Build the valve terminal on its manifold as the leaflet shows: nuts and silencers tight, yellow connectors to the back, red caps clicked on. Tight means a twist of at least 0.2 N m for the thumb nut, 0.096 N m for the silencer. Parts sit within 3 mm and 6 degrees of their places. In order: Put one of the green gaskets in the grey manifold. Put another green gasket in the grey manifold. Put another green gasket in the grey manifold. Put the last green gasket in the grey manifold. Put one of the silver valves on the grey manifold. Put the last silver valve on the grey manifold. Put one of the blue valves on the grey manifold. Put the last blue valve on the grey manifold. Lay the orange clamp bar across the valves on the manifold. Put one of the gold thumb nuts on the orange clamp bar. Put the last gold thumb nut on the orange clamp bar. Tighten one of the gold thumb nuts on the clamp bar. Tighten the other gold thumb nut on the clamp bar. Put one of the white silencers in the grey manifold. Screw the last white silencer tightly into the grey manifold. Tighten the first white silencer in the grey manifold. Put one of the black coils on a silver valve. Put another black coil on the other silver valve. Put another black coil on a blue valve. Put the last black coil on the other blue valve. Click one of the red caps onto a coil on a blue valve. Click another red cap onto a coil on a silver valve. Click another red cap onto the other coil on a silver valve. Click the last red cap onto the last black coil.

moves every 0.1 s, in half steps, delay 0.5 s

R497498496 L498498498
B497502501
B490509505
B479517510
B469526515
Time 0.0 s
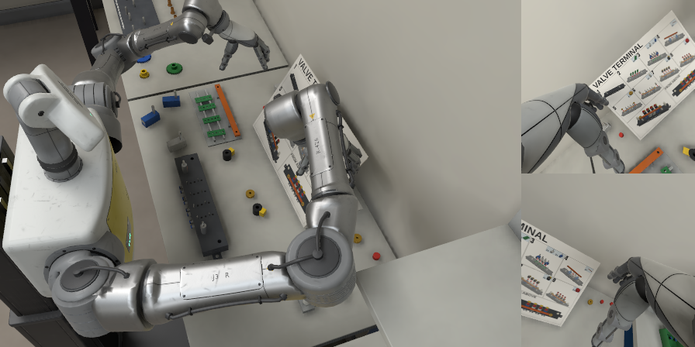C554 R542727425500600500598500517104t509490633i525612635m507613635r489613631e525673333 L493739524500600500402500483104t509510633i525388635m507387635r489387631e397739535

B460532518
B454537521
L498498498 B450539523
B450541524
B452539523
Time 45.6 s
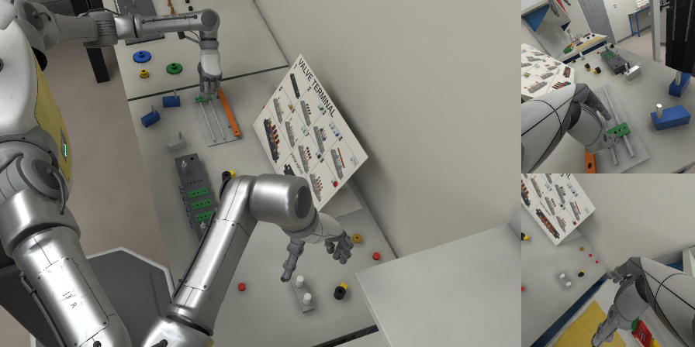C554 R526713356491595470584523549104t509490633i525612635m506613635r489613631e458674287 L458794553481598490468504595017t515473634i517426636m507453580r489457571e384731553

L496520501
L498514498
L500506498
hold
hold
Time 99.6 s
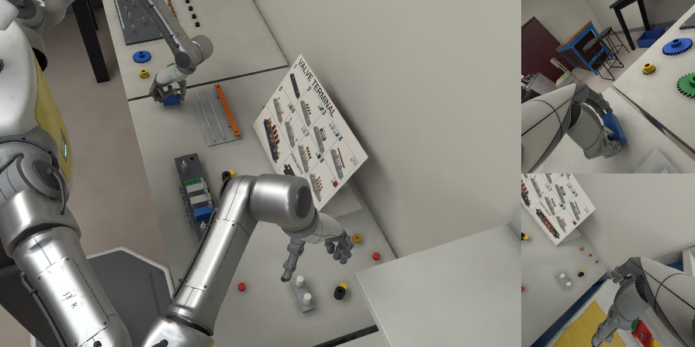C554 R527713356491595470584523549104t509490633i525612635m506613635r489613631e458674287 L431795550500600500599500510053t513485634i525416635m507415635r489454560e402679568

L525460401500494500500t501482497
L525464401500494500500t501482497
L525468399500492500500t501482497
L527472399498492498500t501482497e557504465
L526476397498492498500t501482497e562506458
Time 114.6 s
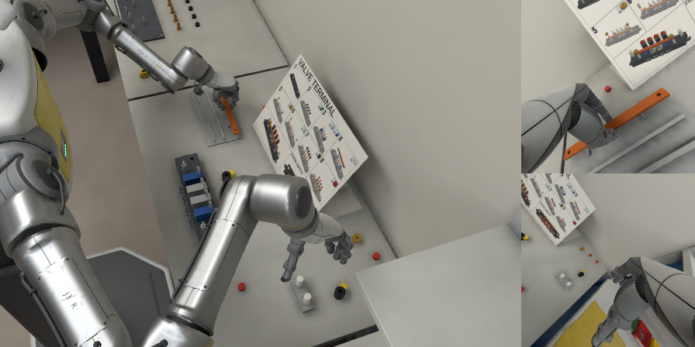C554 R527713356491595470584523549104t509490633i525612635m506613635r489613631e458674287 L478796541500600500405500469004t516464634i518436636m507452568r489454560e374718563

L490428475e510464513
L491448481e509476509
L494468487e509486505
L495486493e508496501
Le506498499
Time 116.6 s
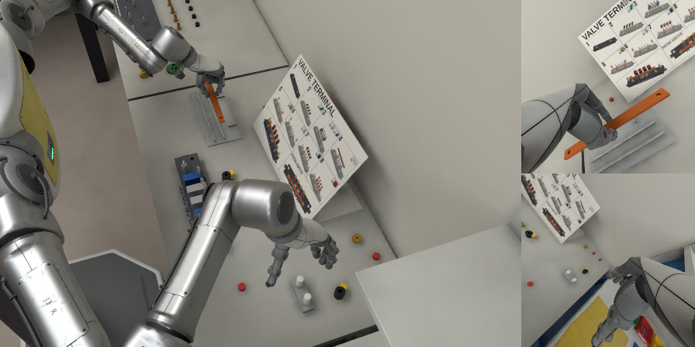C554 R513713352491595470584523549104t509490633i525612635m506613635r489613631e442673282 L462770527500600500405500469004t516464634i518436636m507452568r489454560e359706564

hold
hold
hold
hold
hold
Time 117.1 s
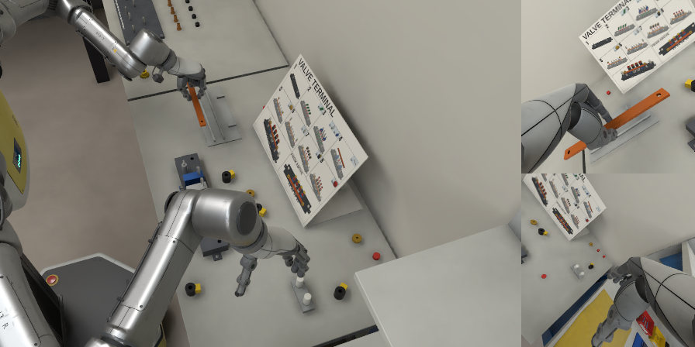C554 R507714350491595470584523549104t509490633i525612635m506613635r489613631e438675281 L456770525499600500405499469004t516464634i518436636m507452568r489454560e355706562

hold
hold
L495486493
L495474483
L499472456
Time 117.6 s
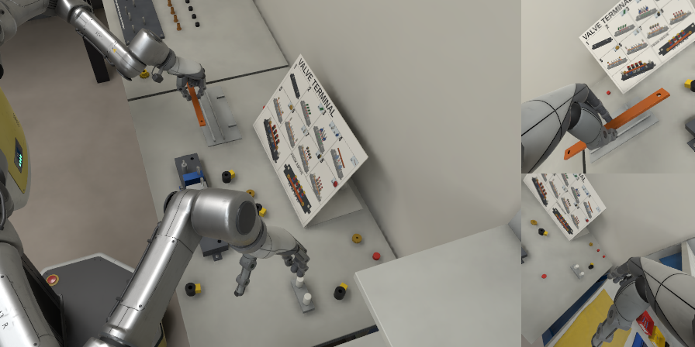C554 R506713349492595470584523549104t509490633i525612635m506613635r489613631e438674281 L454770525500600500405500469004t516464634i518436636m507452568r489454560e354706562

L501476427
L501486405500498500500
L499494393e563554462
L499500389e570556455
L499504389e571558446
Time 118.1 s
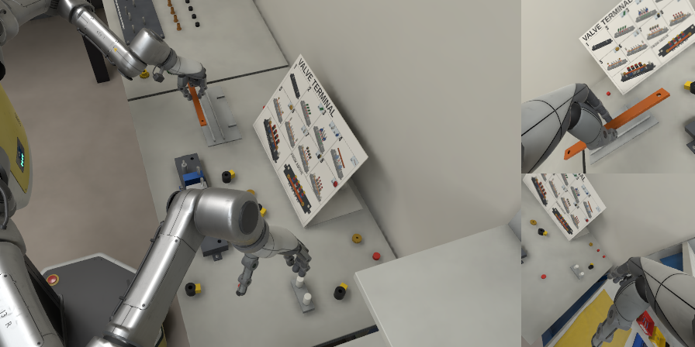C554 R506713349492595470584523549104t509490633i525612635m506613635r489613631e437674281 L455767523500600500405500469004t516464634i518436636m507452568r489454560e355705562

L499508391500498498500e569560437
L499512391e568558431
L499516391e565556423
L499518393502500500500e562552419
L500522395t505482494e558548416
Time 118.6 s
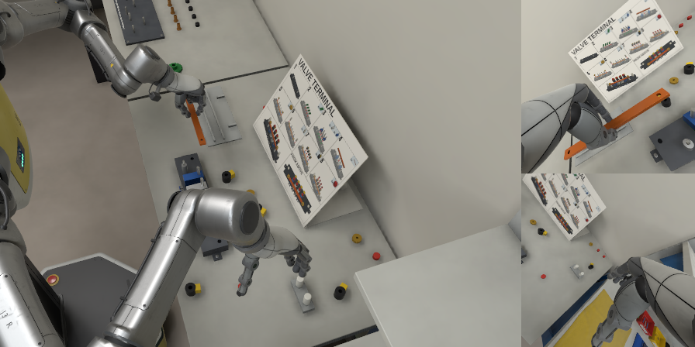C554 R506713349491595470584523549104t509490633i525612635m506613635r489613631e438674281 L456765500500600500405500468004t516464634i518436636m507452568r489454560e368717555

L500526395500498500500t505482494e551544415
L499532405t505482494e540540419
L498534419t505481494e527534429
L497536444t505481494e515524451
L497530468t505481494e506516471
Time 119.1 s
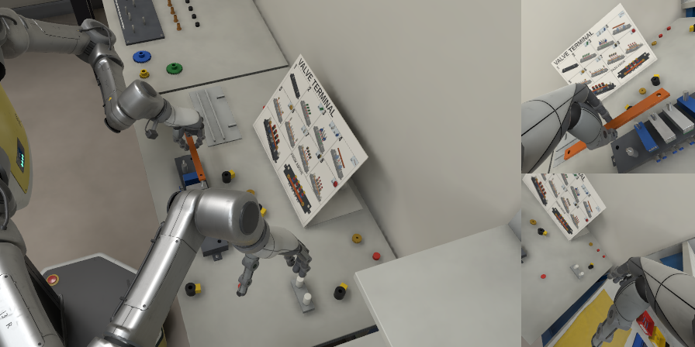C554 R506713349491595470584523549104t509490633i525612635m506613635r489613631e438674281 L457769471501600501406501466004t516464634i518436636m507452568r489454560e385732537

L496522488t505481493e498508488
L498512498t505481493e497504496
L498506500t505481493e498500500
L498504500t505482494
Lt505482494
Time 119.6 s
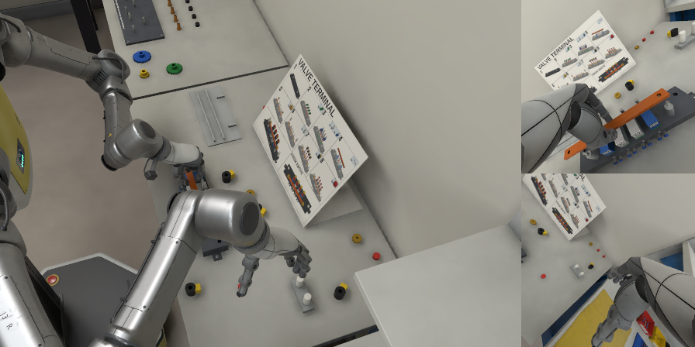C554 R506713349491595470584523549104t509490633i525612635m506613635r489613631e438674281 L457778448501600501406501466004t516464634i518436636m507452568r489454560e394742517

Lt506482494
Lt506482494
Lt506482494
Lt506482494
Lt506482494
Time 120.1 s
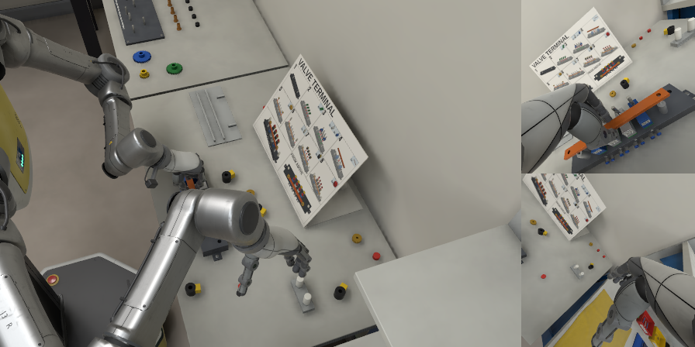C554 R506713349491595470584523549104t509490633i525612635m506613635r489613631e438674281 L457781446501600501406501466004t516464634i518435636m507452568r489454560e394743516

L496498503t506482494
Lt506482494
Lt506482494
Lt506482494
Lt506482494
Lt506482494
L496498501500500498500t506482494
L496500501501500496500t506482494
L496502503t506482494
L498504502t506482494
L498504502t506482494
L498506500t506482494
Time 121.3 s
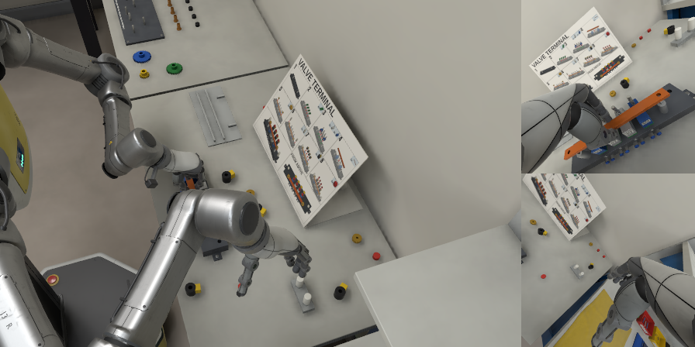C554 R506713349491595470584523549104t509490633i525612635m506613635r489613631e438674281 L457781447501600501406501466004t516464634i518435636m507452568r489454560e393743516

L498512500t506482494
L496518501t507482494
L496516503t507482494
L496512503t507482494
Lt507482494
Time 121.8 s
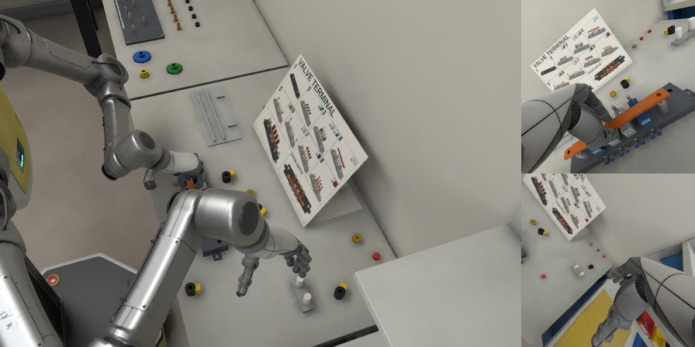C554 R506713349491595470584523549104t509490633i525612635m506613635r489613631e438674281 L457782447503600502406503466004t516464634i518435636m507452568r489454560e393743516

Lt507482494
Lt507482494
Lt507482494
Lt507482494
L496498501t507482494
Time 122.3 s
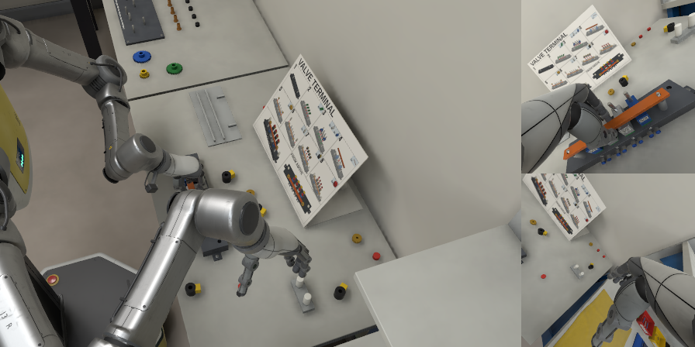C554 R506713349491595470584523549104t509490633i525612635m506613635r489613631e438674281 L457785447503600501406503466004t516464634i518435636m507452568r489454560e391744516

L496492501t507482494
L498484500t507482494
L498476500t507482494e512490502
L496476501t507482494
L496478501t507482494
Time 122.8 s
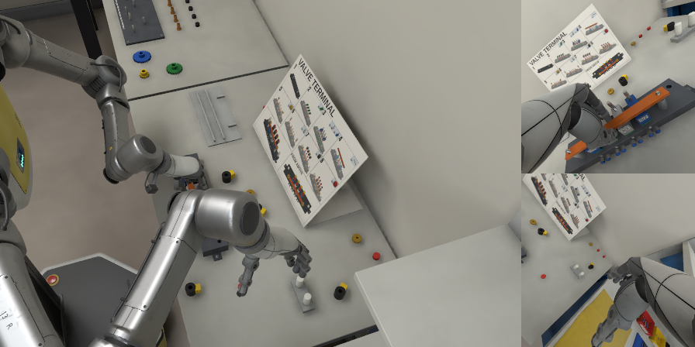C554 R506713349491595470584523549104t509490633i525612635m506613635r489613631e438674281 L457786447503600501406503466004t516463634i518435636m507452568r489454560e391744516

L498484500t507482494
Lt507482494
Lt507482494
Lt507482494
Lt507482494
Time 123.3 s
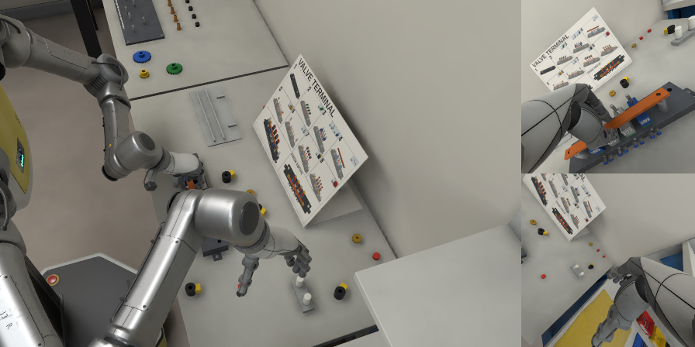C554 R506713349491595470584523549104t509490633i525612635m506613635r489613631e438674281 L457783447503600502406503466004t516463634i518435636m507452568r489454560e393743516

L498500502t507482494
L498502502500500498500t508482494
L496504503t508482494
L496504503t508482494
L498504502t508482494
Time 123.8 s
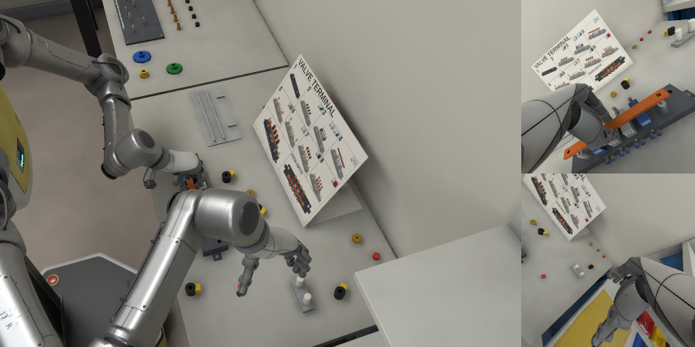C554 R506713349491595470584523549104t509490633i525612635m506613635r489613631e438674281 L457781447503600502406503466004t516463634i518435636m507452568r489454560e393743516

L498506500t508482494
L498512500t508482494
L496516501t508482494
L496516503t508482494
L498512502500500498500t508482494
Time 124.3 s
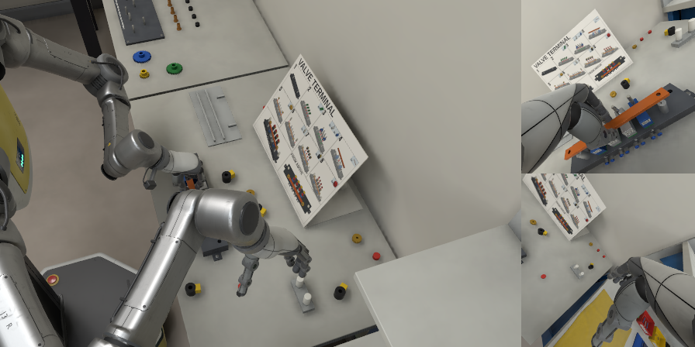C554 R506713349491595470584523549104t509490633i525612635m506613635r489613631e438674281 L457782447503600501406504466004t516463634i518435636m507452568r489454560e392743517

L498508502t508482494
Lt508482494
Lt508482494i503520492
Lt508482494
Lt508482494
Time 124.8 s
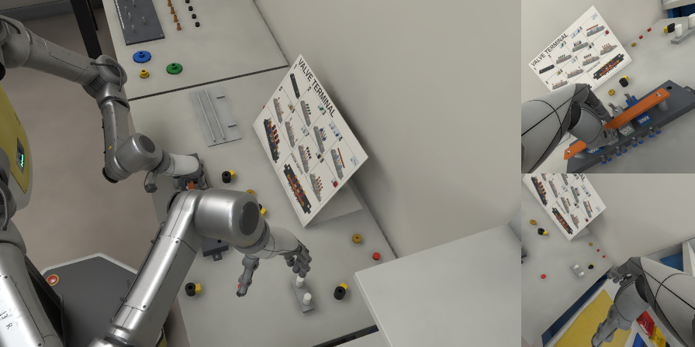C554 R506713349491595470584523549104t509490633i525612635m506613635r489613631e438674281 L457785447503600501406504466004t516463634i518435636m507452568r489454560e391744516

Lt504491498i500510497
L498496500t500499500i499500500
Lt500501500i500499500
L496496501
Li500500499
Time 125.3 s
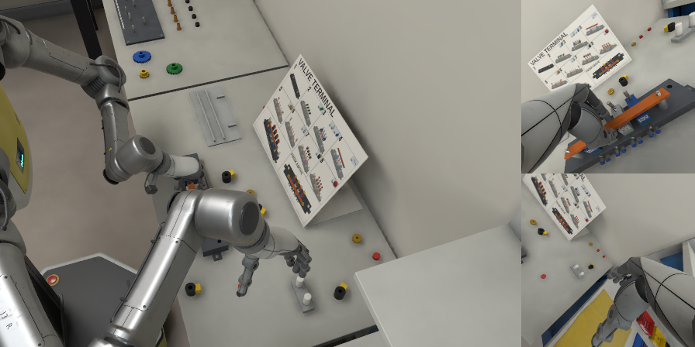C554 R506713349491595470584523549104t509490633i525612635m506613635r489613631e438674281 L457787447504600502406504466004t516463634i518435636m507452568r489454560e391744516

Lt500501500i500499500
L498494502t500504500i500495500m500500501
L498486502t499506500i499493500m500501505r500502505
L498472502t499504500i499496500m500501504r500501506e515488504
L497458505500502500500m500503505r500501506e519484507
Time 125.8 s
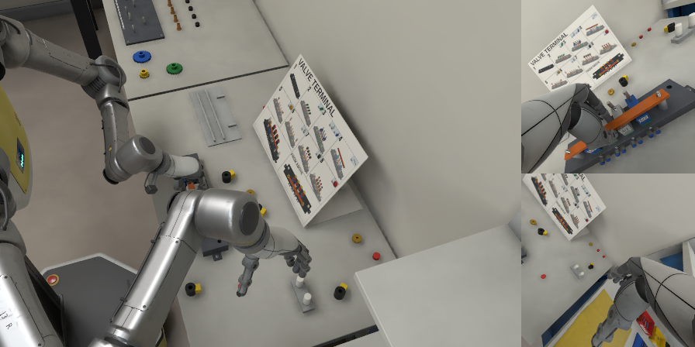C554 R506713349491595470584523549104t509490633i525612635m506613635r489613631e438674281 L457786447504600501406504466007t516466634i518433636m507452568r489454560e391744516

L497448521500506500500m500500506r500501506e512476524
L497446547500512500500m500499506e498464553
L496450578500520502500r500501503e481448586
L495460600500526502500m500500502e460434607
L495466612498530502500m500500502e445420616
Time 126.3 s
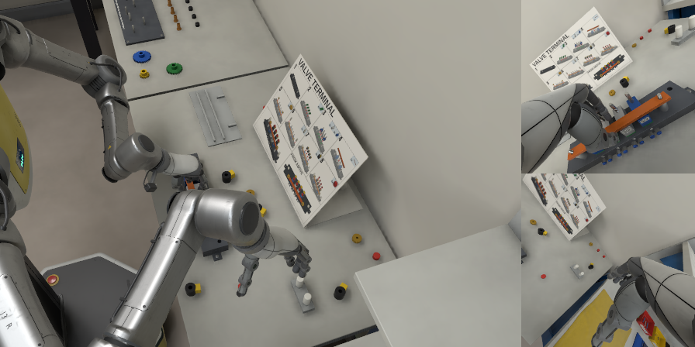C554 R506713349491595470584523549104t509490633i525612635m506613635r489613631e438674281 L457784447504600502406504466015t515471634i517427636m507453572r489455565e392744517

L496470614498530502500e434410611
L496474614498530502500e429404602
L496478616500530500500e425398591
L496484618500532500500
L496488618498532502500
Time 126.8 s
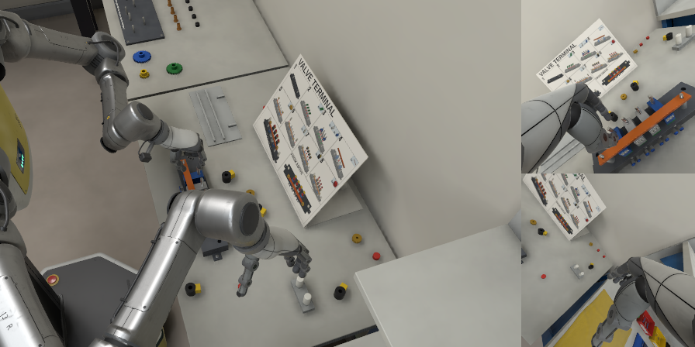C554 R506713349491595470584523549104t509490633i525612635m506613635r489613631e438674281 L457771461504600502402504479015t515471634i517427636m507453579r489457571e388733533

L496492618498530502500
L496498618498530502500
L497504612500528502500
L499512597500524500500
L497518571500518500500
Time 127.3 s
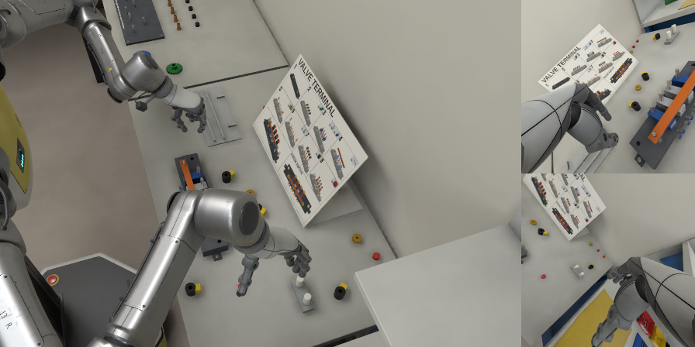C554 R506713349491595470584523549104t509490633i525612635m506613635r489613631e437674281 L456765494502600501400502510015t515471634i517427636m507453580r489457571e366703561

L496522541500510500500
L499516518500504500500
hold
hold
hold
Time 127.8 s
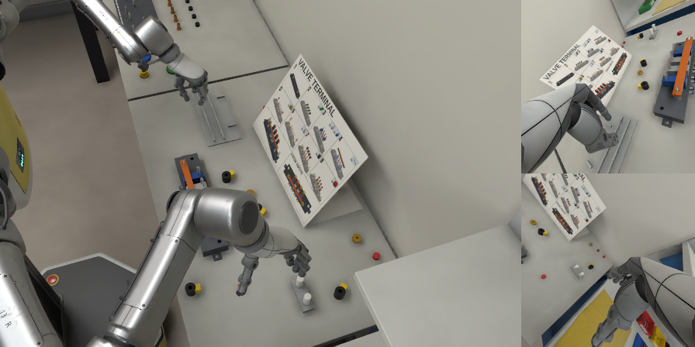C554 R506713349491595470584523549104t509490633i525612635m506613635r489613631e438674281 L455767521501600500406500534015t515471634i517427636m507453580r489457571e357684567

hold
hold
L498500498
L497500496
hold
hold
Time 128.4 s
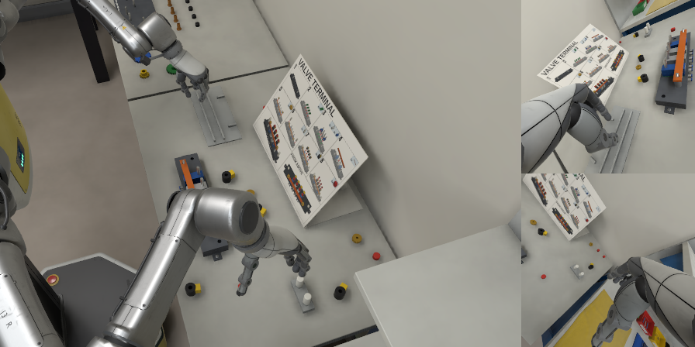C554 R506713349491595470584523549104t509490633i525612635m506613635r489613631e438674281 L455769525500600500407500537015t515471634i517427636m507453580r489457571e357684567

L498498500
hold
B507500500
B520500500
B533500500
B540500501
B542500501
B537500500
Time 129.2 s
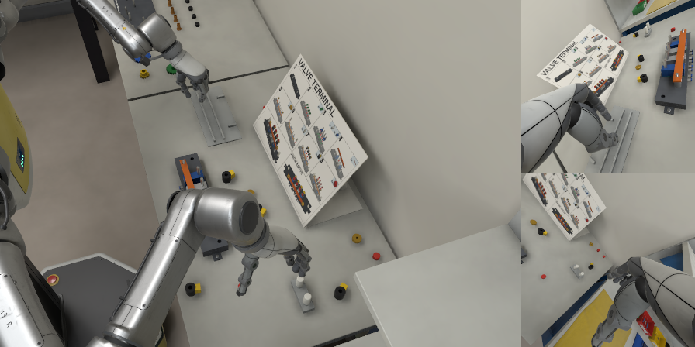C554 R506713349491595470584523549104t509490633i525612635m506613635r489613631e438674281 L455770524500600500407500537015t515471634i517427636m507453580r489457571e358684567

B526500500
hold
hold
hold
hold
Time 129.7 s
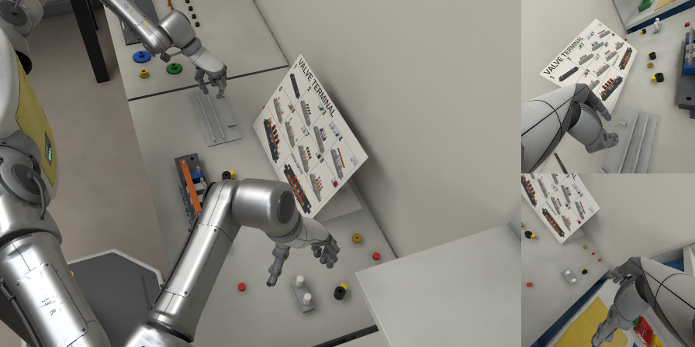C554 R522714355491595470584523549104t509490633i525612635m506613635r489613631e453675286 L471770530500600500407500537015t515471634i517427636m507453580r489457571e372685572

hold
hold
hold
hold
hold
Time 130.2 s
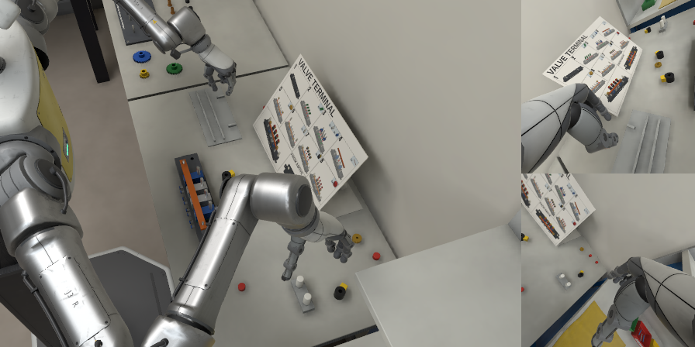C554 R526712356492595470584522550104t509490633i525612635m506613635r489613631e459674288 L474769531501600500407501537015t515471634i517427636m507453580r489457571e378684574

hold
hold
hold
Rr500491501
Rr499460495
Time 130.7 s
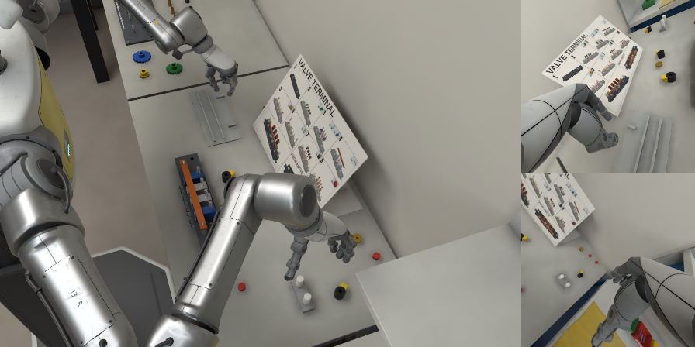C554 R528713357492595470584523549104t509490633i525612635m506613635r489613631e459674288 L476770532500600500407500537015t515471634i517427636m507453580r489457571e378684574

Ri501500500r500435467
Rr500447446
Rr502476454
Rr501496477
Rr501499493
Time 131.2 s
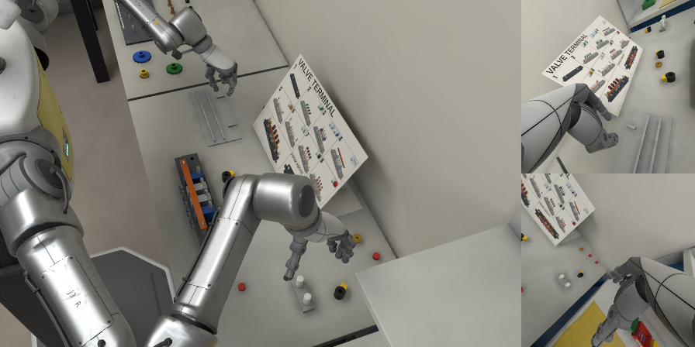C554 R528713357491595470584523549104t509490633i525612635m506613635r489611632e459674288 L476770532500600500407500537015t515471634i517427636m507453580r489457571e378684574

Rr500501495
R498492500t501505501i500496501m500496500
R499484504t501509501i500492501m500493500
R508488515502500500500t502511500i500490500m500491500
R521508529504500499500t502510500i500491499m500490500
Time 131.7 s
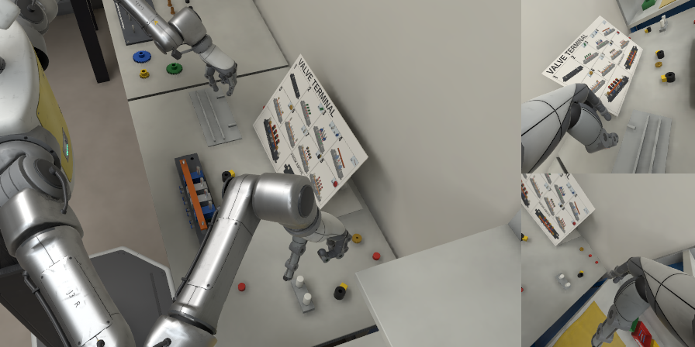C554 R528713357492595470584523549104t509490633i526612635m506613635r489543576e459674288 L476770532500600500407500537015t515471634i517427636m507453580r489457571e378684574

R533534545508500497500t502509500i500491500m500490500
R543556558510498496500t502509500i500491500m500489500
R549570565510498496500t502510500i500490500m500489500
R547578568510500496500t502511500i500489500m500489500
R547580566509500495500t502510500i500489500m500490500
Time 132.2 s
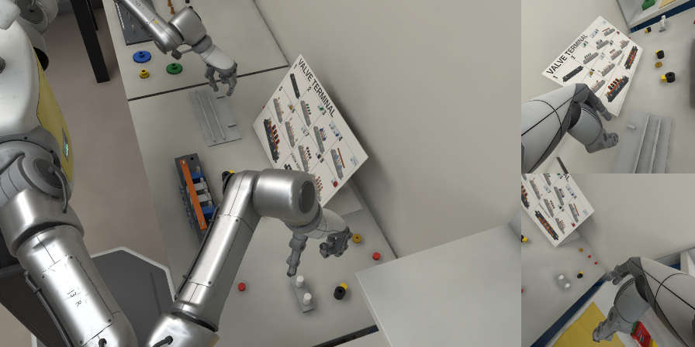C554 R529711359491595471584523550086t510501634i526602636m506604635r489544572e463676290 L476770532500600500407500537015t515471634i517427636m507453580r489457571e378684574

R546580564509498495500t502509500i500489500m500490500
R544582562509498495500t500502500i500495500m500495500
R544584562509500495500t500502500i500497500m500495500
R544586562509500495500t500503500
R544586562509498495500i500497500
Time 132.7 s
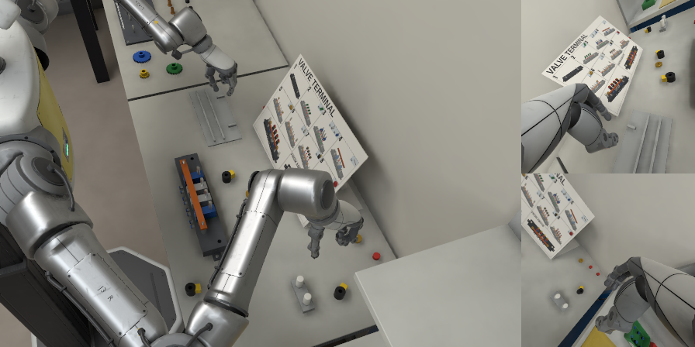C554 R540726373493597478584518551057t513515634i526587636m506588635r489544572e471690300 L476770532500600500407500537015t515471634i517427636m507453580r489457571e378684574

R544588560509498495500t501512498i499493499m500494499r500500497
R543588558509500495500t500501500i500500499m501500500r500499500
R543588556511500494500i500502500r500500501
R543588556509500495500
R541588554509500495500m500501500
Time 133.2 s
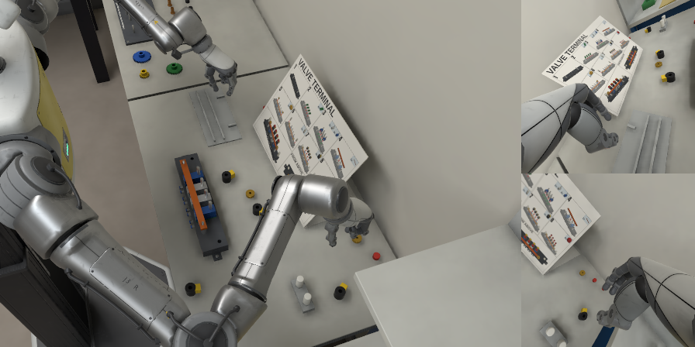C554 R553750392495599486584512553037t514523634i526577636m506577635r489544572e479710319 L476770532500600500407500537015t515471634i517427636m507453580r489457571e378684574

R539590555509500495500
R536588547509500495500
R531580540507500495500
R520564527
R510544513
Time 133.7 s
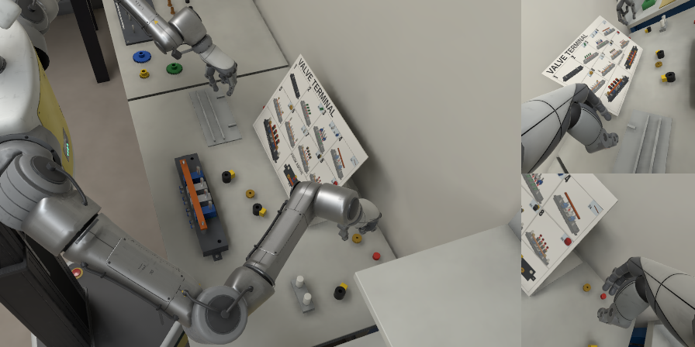C554 R565773408497600494584506554035t514525634i525576635m507576635r489544572e481722338 L476770532500600500407500537015t515471634i517427636m507453580r489457571e378684574

R502526500
R497510496502500498500
hold
hold
hold
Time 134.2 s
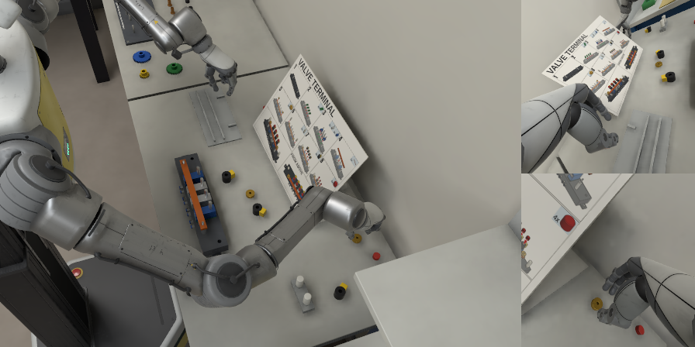C554 R573793419499600499584502555035t514525634i525576635m507577635r489544572e482728354 L476770532500600500407500537015t515471634i517427636m507453580r489457571e378684574

R500498498
R500500498
R499506496
R499512494
R497518494
R497520496
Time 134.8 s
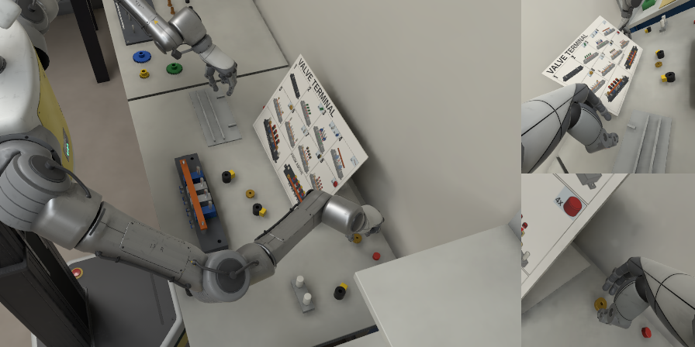C554 R573796419500600500583500555035t514525634i525576635m507577635r489544572e481728355 L476770532500600500407500537015t515471634i517427636m507453580r489457571e378684574

R498518498
R498512498
R498506498
hold
hold
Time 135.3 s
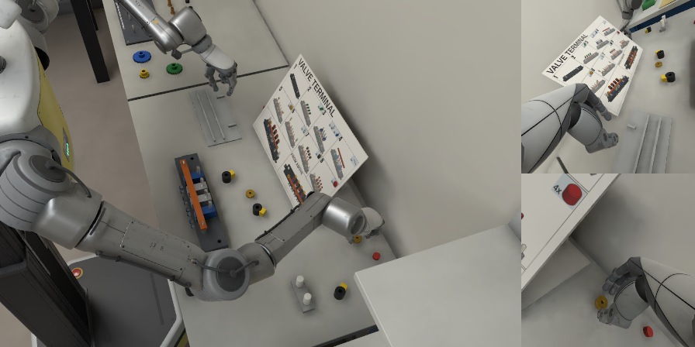C554 R573799418500600500583500555035t514525634i525576635m507577635r489544572e481729356 L476770532500600500407500537015t515471634i517427636m507453580r489457571e378684574

hold
Rt501503500i500497500m500497500
Rt501505500i500495500m500495500
Ri500495500m500495500
Rt501504500i500495500m500495500
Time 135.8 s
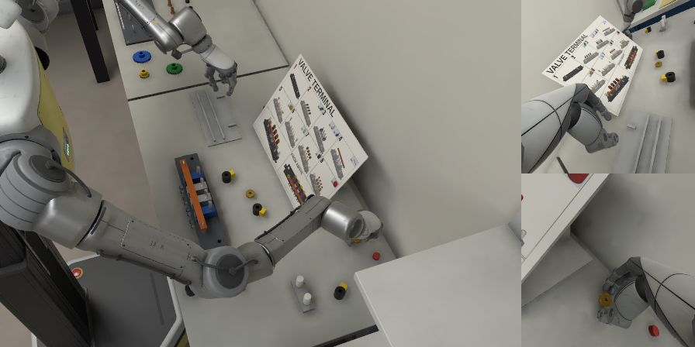C554 R573801418500600500583500555035t514525634i525576635m507577635r489544572e481730357 L476770532500600500407500537015t515471634i517427636m507453580r489457571e378684574

Rt501503500i500495500m500495500
Rt501503500i500495500m500495500
Rt500499500i500499500m500499500
Rt500506499i500498499m500498499r500500499
Rt501512497i499496498m499496498r500500497
Rt501515496i499494498m499494497r500500497
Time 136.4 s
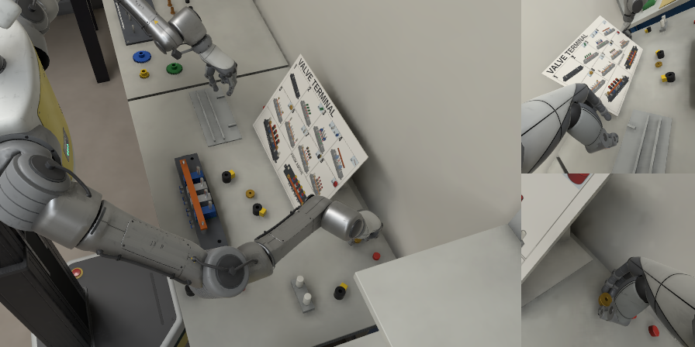C554 R573801419500600500583500555022t515531634i525569636m507569635r489544572e481730357 L476770532500600500407500537015t515471634i517427636m507453580r489457571e378684574

R498496498t501513496r500500497
R498490498t501513496i499492498m500493497r500500497
R498486498t501513497r500500497
R498486498t501513497m500494498r500500497
R497490496t501513496r500501497
Rt501514496i499493498r500501497
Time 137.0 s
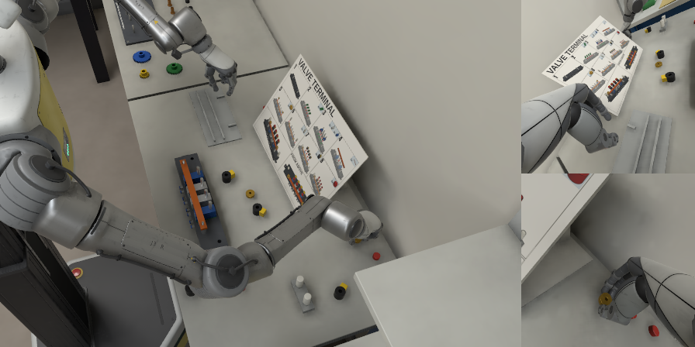C554 R573801418500600500584500555019t516533634i526568635m506568635r489544569e481730357 L476770532500600500407500537015t515471634i517427636m507453580r489457571e378684574

Rt501514496r500501497
Rt501513496
Rt501513496r500501498
Rt500513496 B496500500
Rt500513496r500501499 B483500500
